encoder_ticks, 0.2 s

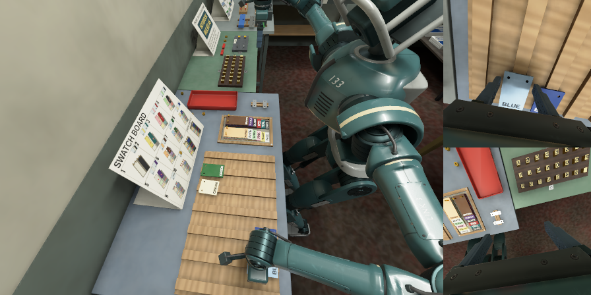R joints 124 80 -92 114 -71 116 -141, 333 -377 1088, 0 0 -100, -1 -100 0, 110. L joints 70 98 -88 112 -94 73 14, 309 484 829, -1 0 -100, -1 -100 0, 66. Torso joints 344. Base. Camera 361 584 1515, 12 -60 -79, -99 -13 -5
3461,2955,996,3350,1246,3363,447,110,2844,3160,1050,3321,981,2882,2212,66,344,0,0,2048

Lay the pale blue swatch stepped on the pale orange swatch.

3461,2955,996,3350,1246,3363,447,110,2839,3159,1046,3320,978,2873,2213,66,344,0,0,2048
